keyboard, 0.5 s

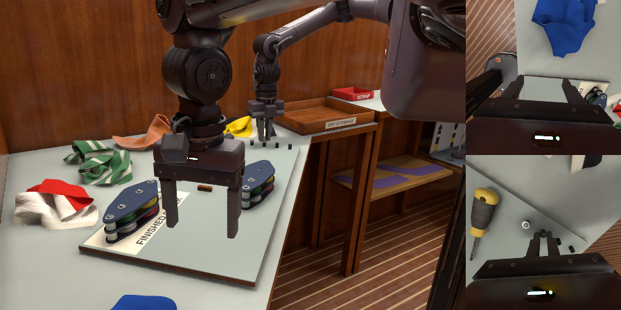R 104 368 1080, 0 100 0, 93 0 36, 14. L -43 269 421, 0 100 0, -96 0 28, 79. Base. Camera 416, 0 37 93, 100 0 0

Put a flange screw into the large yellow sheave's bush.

R> f3
